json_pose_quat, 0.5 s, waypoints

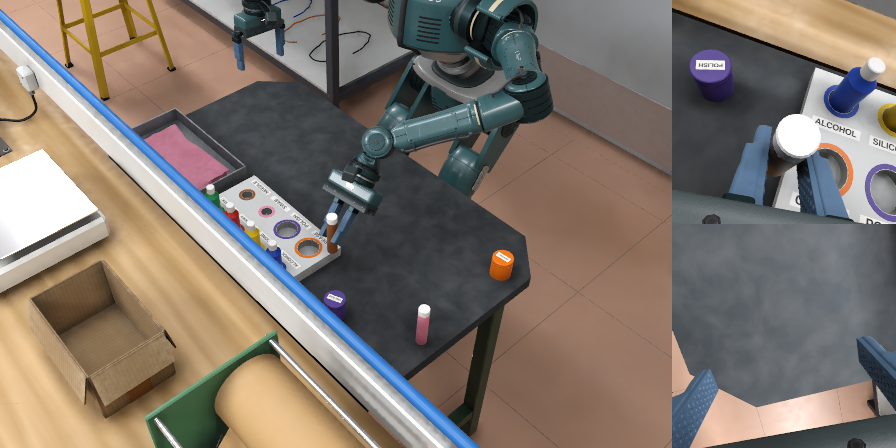R 411 -235 165, 8 9 -99, 100 0 8, 110. L 639 303 103, 70 9 -71, 13 -99 0, 21. Base. Camera 1327 1142 1212, -45 -54 -71, -76 65 -1
{"right": {"position": [0.411, -0.235, 0.165], "rotation": [0.003, -0.704, -0.708, -0.060], "gripper": 0.110}, "left": {"position": [0.639, 0.303, 0.103], "rotation": [0.024, -0.923, -0.063, -0.379], "gripper": 0.021}, "base": [0.000, 0.000, 0.000]}

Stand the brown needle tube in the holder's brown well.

{"left": {"position": [0.645, 0.108, 0.101], "rotation": [-0.022, -0.924, 0.044, -0.379], "gripper": 0.019}}
